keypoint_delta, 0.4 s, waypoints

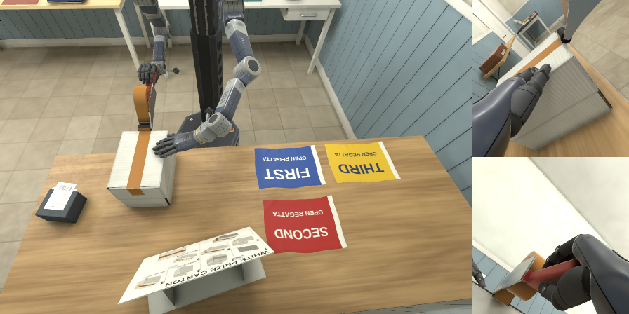R -363 698 837, 1 16 -99, 7 -99 -16, 16, tips 16 31 124, 22 62 126, 4 62 125, -12 56 122, -28 58 109. L -199 791 531, -24 97 -3, 97 25 9, 30, tips 55 -104 75, 27 -144 97, 4 -154 101, -18 -145 98, -40 -124 84. Base. Camera 1745, 3 84 54, 100 -3 0

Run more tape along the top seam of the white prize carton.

R499554508501453492499481503t503530487i498472487m500490496l500500500 L498506500493498502523508504t499500500i500501501m501514514r500500500l500499499 B500500500
